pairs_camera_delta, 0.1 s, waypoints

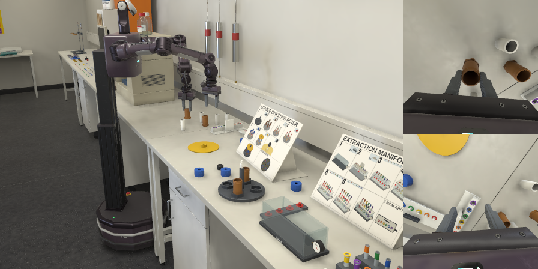R 61 -181 2464, 2 95 32, -86 -15 49, 57. L -99 -172 2718, 3 95 32, 93 9 -35, 36. Base. Camera 810, -2 -95 -32

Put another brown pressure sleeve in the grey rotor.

R: position x=-9 y=+1 z=+41 rotation rx=-0.2 ry=+0.2 rz=-0.1 grip=+4 | L: position x=-6 y=-38 z=+34 rotation rx=-0.1 ry=-0.1 rz=+0.3 grip=-10 | base forward=+0 left=+0 turn_left=+0.0
